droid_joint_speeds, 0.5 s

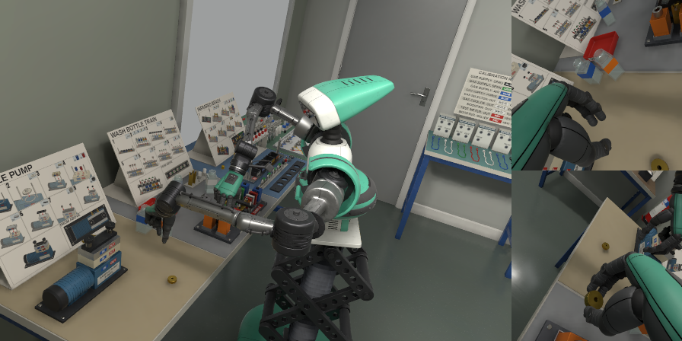R joints 116 19 -106 118 81 -40 32, 344 139 139, 0 0 -100, 27 96 0, 17, tips 15 31 124, 24 63 125, 6 64 125, -10 43 56, -22 41 51. L joints 108 78 -103 96 119 -60 -51, 502 337 134, 1 0 -100, -50 87 0, 25, tips 15 -27 125, 24 -66 126, 7 -66 126, -10 -40 66, -21 -39 59. Torso joints 226. Base. Camera 199 1371 882, 6 -91 -42, -98 -14 17

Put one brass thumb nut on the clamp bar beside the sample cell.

[-0.01, -0.04, 0.00, -0.04, 0.01, -0.01, -0.01, 0.97, -0.001, -0.014, 0.006, 0.000, 0.006, 0.002, 0.000, 0.006, 0.004, 0.000, 0.000, 0.000, 0.000, 0.000, 0.000, -0.01, -0.01, 0.00, -0.04, 0.03, 0.00, -0.04, 0.75, 0.000, 0.000, 0.000, 0.000, 0.000, 0.000, 0.000, 0.000, 0.000, 0.000, 0.000, 0.000, 0.000, 0.000, 0.000, 0.000, -0.061, -0.205, 0.006]
